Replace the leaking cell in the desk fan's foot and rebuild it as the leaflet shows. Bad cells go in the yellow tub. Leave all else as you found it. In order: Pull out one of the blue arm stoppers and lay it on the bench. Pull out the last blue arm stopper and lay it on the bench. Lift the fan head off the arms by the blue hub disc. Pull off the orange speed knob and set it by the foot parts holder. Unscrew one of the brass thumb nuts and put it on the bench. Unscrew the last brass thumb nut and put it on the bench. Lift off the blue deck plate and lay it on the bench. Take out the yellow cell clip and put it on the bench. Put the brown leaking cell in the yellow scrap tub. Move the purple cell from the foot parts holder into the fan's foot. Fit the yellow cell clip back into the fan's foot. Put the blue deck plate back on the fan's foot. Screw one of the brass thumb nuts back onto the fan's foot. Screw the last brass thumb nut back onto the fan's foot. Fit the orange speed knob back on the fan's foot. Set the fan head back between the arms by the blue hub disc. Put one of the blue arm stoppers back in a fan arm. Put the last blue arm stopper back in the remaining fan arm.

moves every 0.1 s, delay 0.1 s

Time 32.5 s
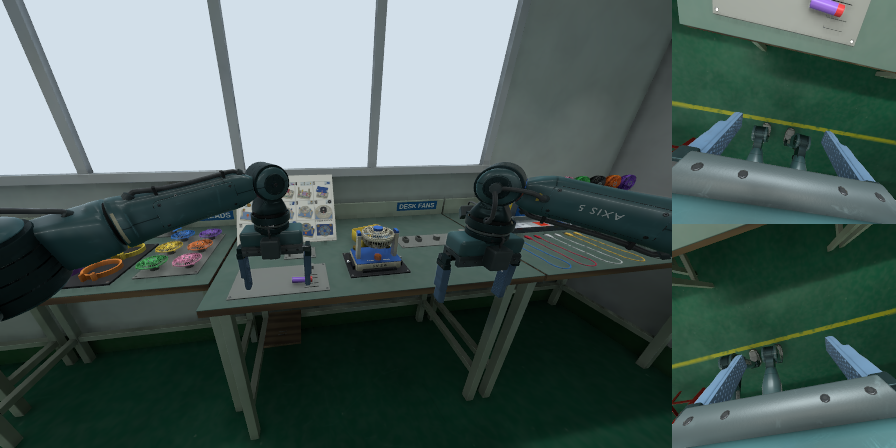C522 R562573337500600501599500512110e616529285 L470573347500600500599500512110e415530296 E494523

hold
R500497500 L500497500
R500490500e500491500 L500490500e500491500
R500483500e500482500 L500483500e500482500
R500481500e500479500 L500481500e500479500
R500486500e500485500 L500487500e500485500
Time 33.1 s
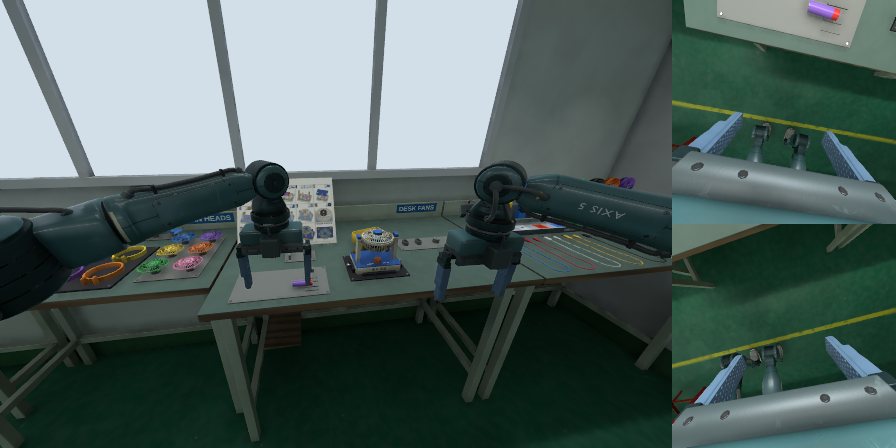C522 R562573337500600501599500512110e616530285 L470573347500600500599500512110e415531296 E494523

L500494500
hold
hold
hold
hold
hold
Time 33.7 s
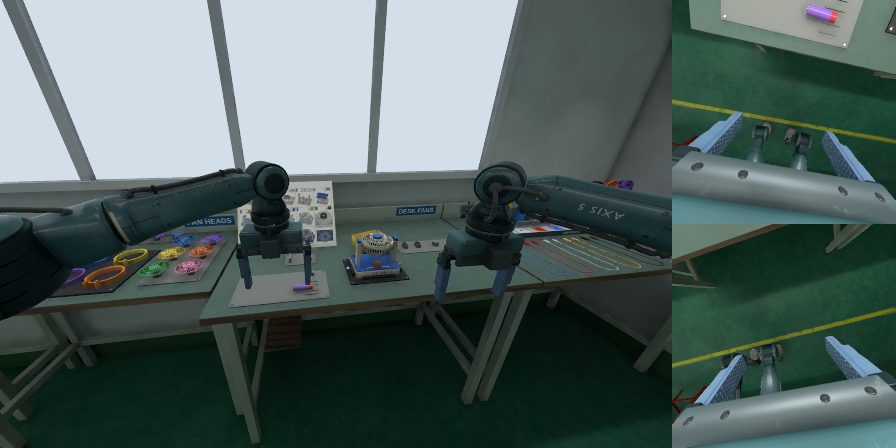C522 R562573337500600501599500512110e616529285 L470573347500600500599500512110e415529296 E494523

B504497500
B512493501
B520488501
B528484502
B534480502
B541476502
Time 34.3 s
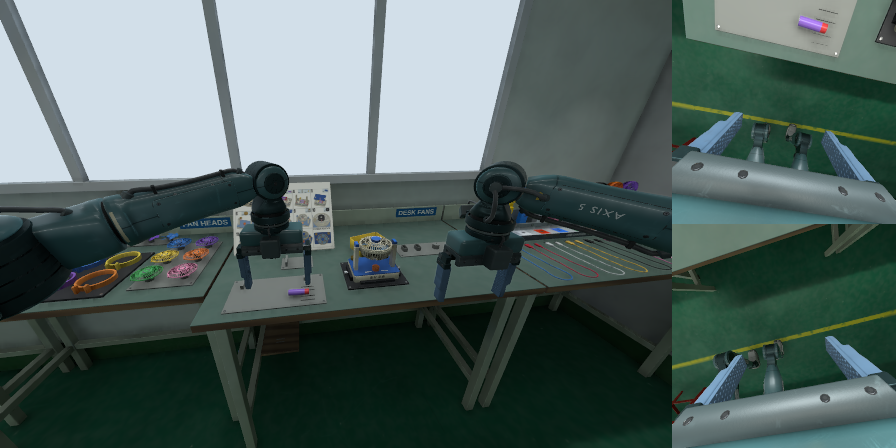C522 R562573337500600501599500512110e616529285 L470573347500600500599500512110e415529296 E494523

B547473502
B552470503
B556467504
B559466504
B561465503
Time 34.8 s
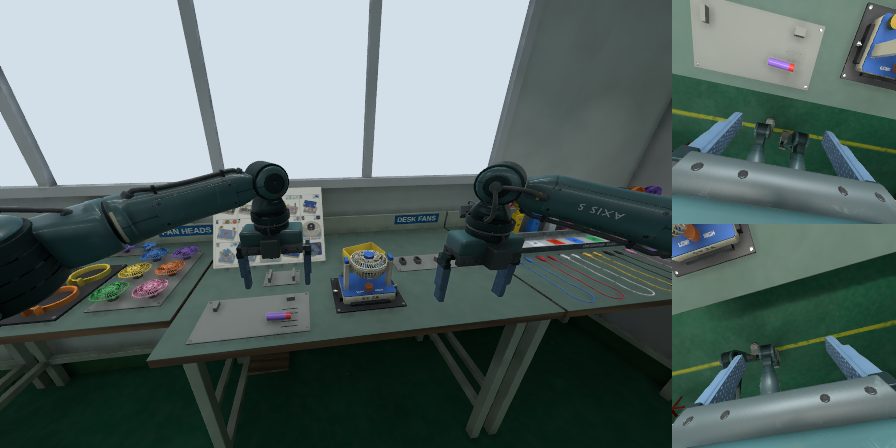C522 R562573337500600501599500512110e616529285 L470573347500600500599500512110e415529296 E494523

B562464503
B562463504
B561464504
B558466503
B557468503
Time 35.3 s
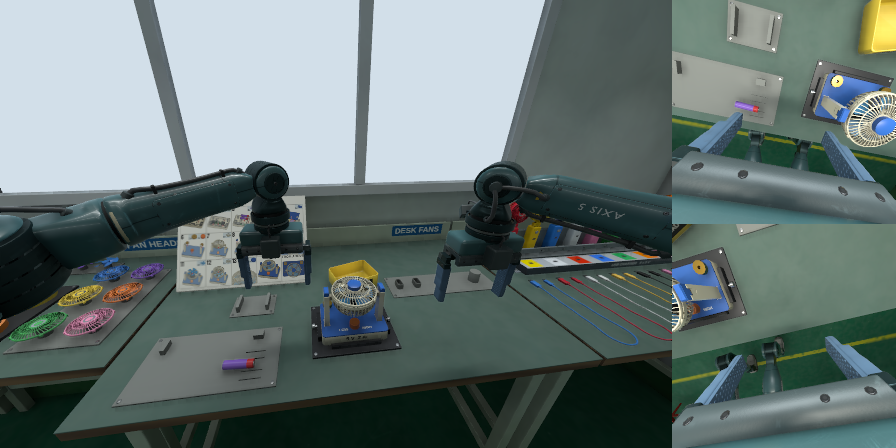C522 R562573337500600501599500512110e616529285 L470573347500600500599500512110e415529295 E494523

B552470503
B547473503
B542475502
B535479502
B528483502
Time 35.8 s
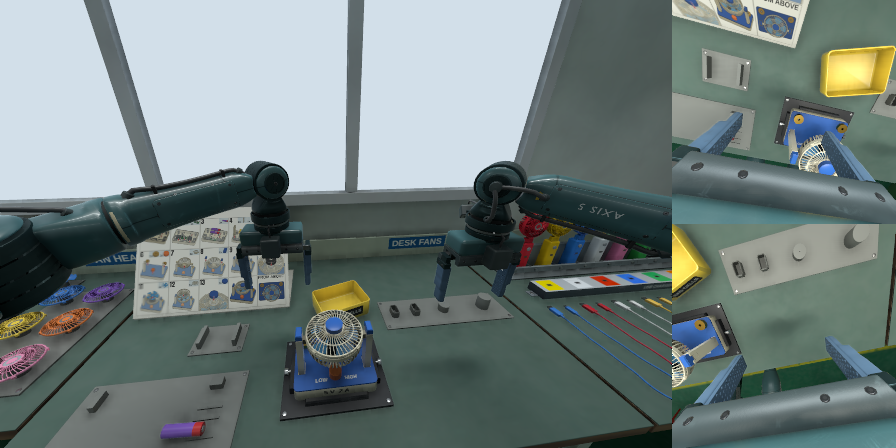C522 R562573337500600501599500512110e616529285 L470573347500600500599500512110e415529296 E494523

B520488501
B513493501
hold
hold
hold
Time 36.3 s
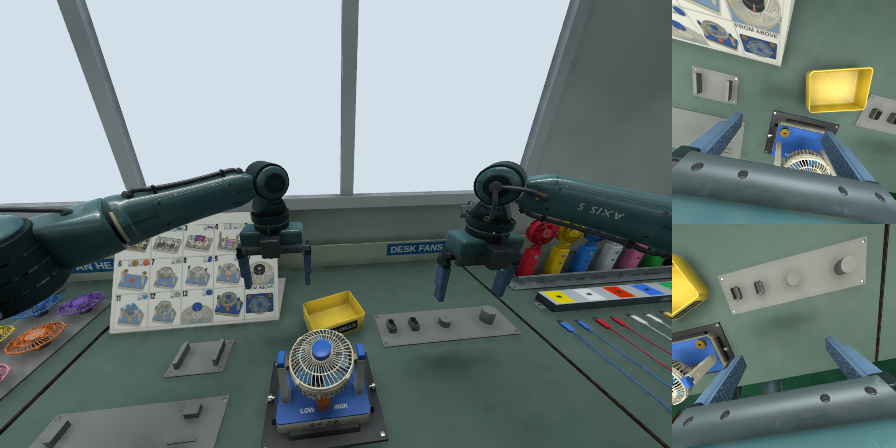C522 R562573337500600501599500512110e616529285 L470573347500600500599500512110e415529295 E494523

hold
hold
hold
hold
E503508
E510530
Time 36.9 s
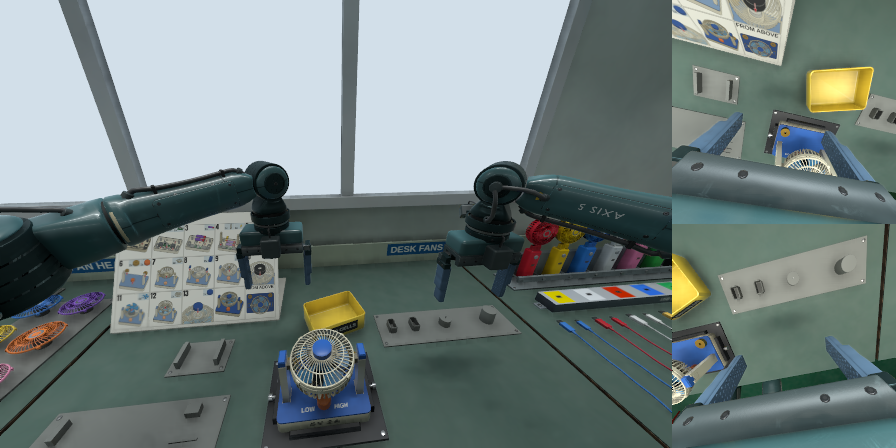C522 R562573337500600501599500512110e616529285 L470573347500600500599500512110e415529296 E494523

E519557
E524574
E523569
E515545
hold
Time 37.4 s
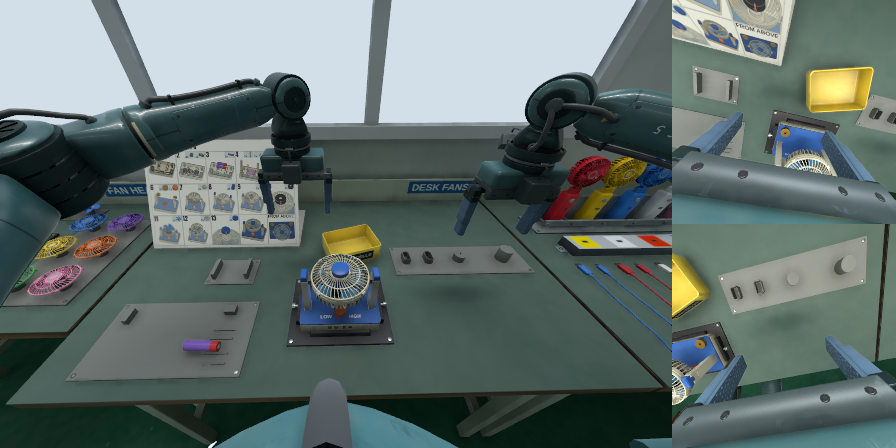C539 R572566333500600501600500502110e621523276 L482567351500600500600500502110e422523306 E499539

hold
hold
hold
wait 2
R496500499500503500460 L498500500500503500460
R492500498500507500460 L496500500500506500460
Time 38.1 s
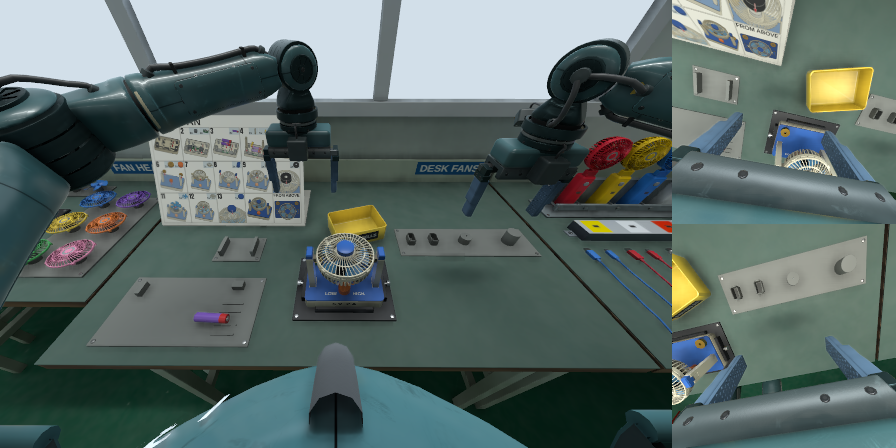C542 R574565332500600501600500501110e622522274 L484566352500600500600500501110e423522308 E500542

R485499497500512500460 L492501500500511500460
R480498495500516500460 L490501500500516500460
R476498494500518500460 L488501500500519500460
R475499494500519500460 L487500500500519500460
R475499495500520500500 L488500500500519500466
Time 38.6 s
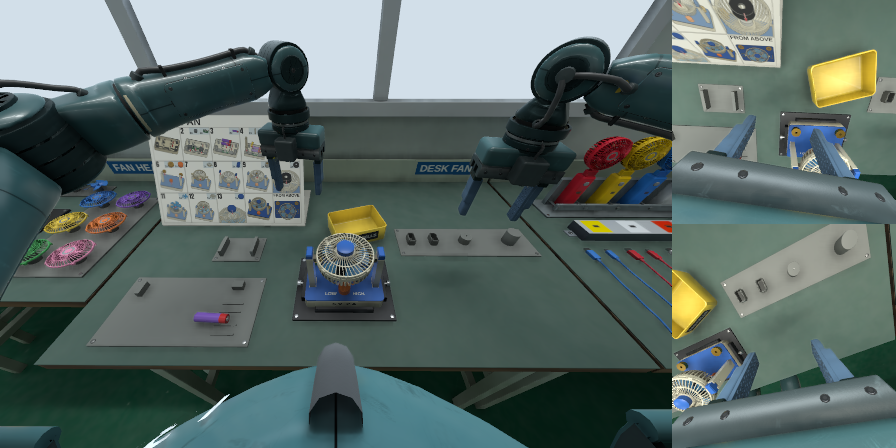C542 R566565330500600501598500478069e619520277 L479566352500600500598500478071e420523307 E500542

R474499494500520500500 L488501500500519500500
R468498492500520500500e486489513 L488501500500519500500
R462498491500519500500e481486516 L487501500500519500500
R461498491500520500500e479486517 L487501500500520500500
R463499492500520500500e479488516 L488501500500519500500
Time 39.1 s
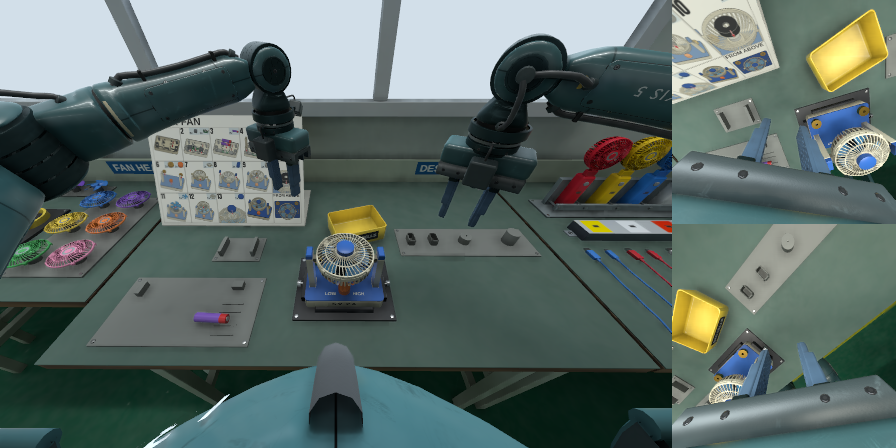C542 R550564326500600500583500445038e612515284 L473566352501600500584499446037e415525306 E500542

R467500492500519500500 L488500500500519501500
R470500492500519500500 L488500500500519501500
R472500493500520501500 L487501500500519500500
R475500494500520501500 L488501500500519500500e491500496
R478500495500520500500 L488500500500519500500e492498496
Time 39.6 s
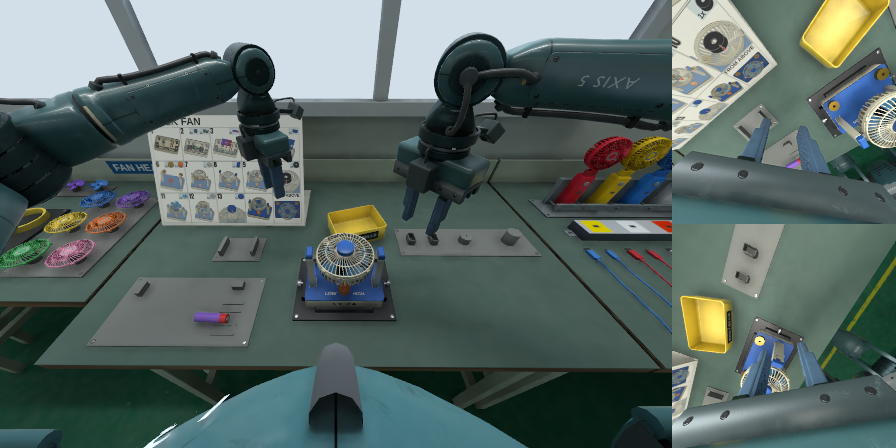C542 R533564322500600500559500419038e602510291 L466567352500600500560500420037e410526304 E500542

R481501496500520500500 L488500500500519500500
R484502497500520500500 L487501500500519500500
R487503497500519500500 L487501500500519500500
R490503497500519500500 L488501500500519500500
R493503498500519500500e494493500 L489500500500518500500
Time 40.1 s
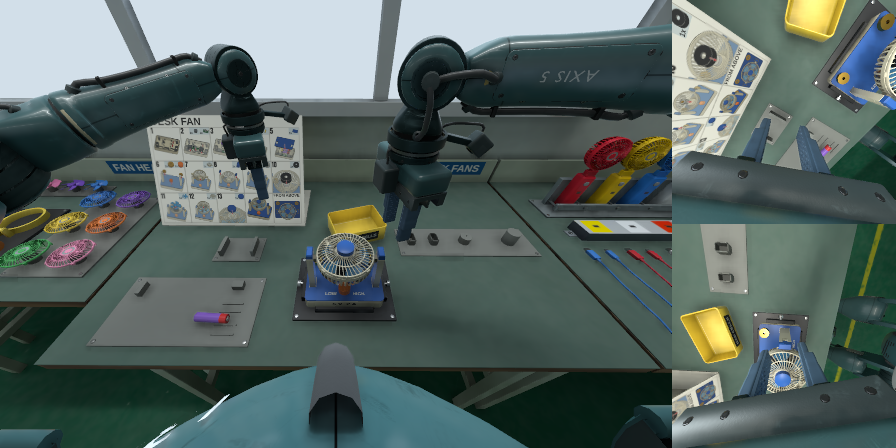C542 R523565319500600500526500403038e594506295 L460567352500600500528500404037e405526301 E500542

R496503499500516500500 L490500500500516500500
R498504500500513500500 L492501500500513500500
R499508500500507500500 L494501500500509500500
R500511500 L497500500500506501500
L498500500
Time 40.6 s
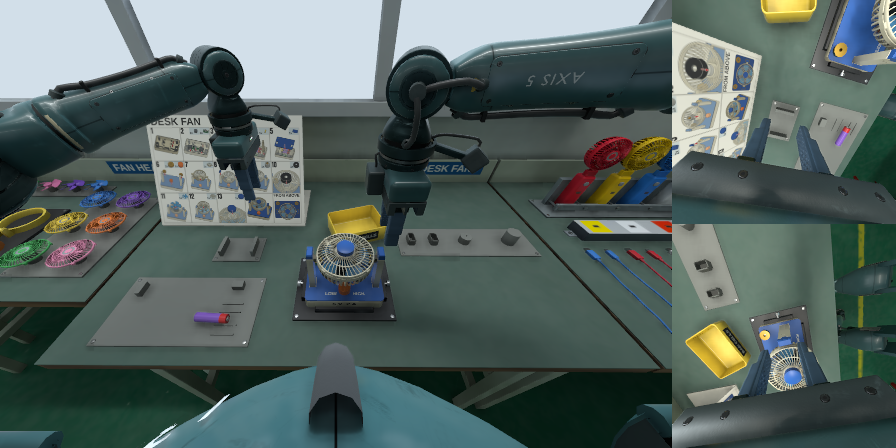C542 R521567319500600500500500400038e592504295 L455567352501600500502500400037e402528300 E500542

hold
R500500500
hold
R500501500
R499507500
R497514500501500501500
